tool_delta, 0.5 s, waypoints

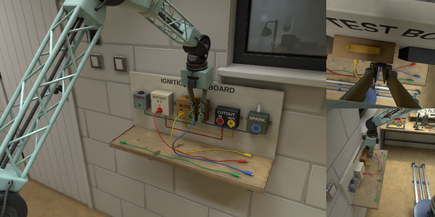R 142 524 1116, 4 100 8, 86 1 -51, 13. Camera 706, -1 39 92, 100 3 0

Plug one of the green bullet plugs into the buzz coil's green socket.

R495501491500500501510
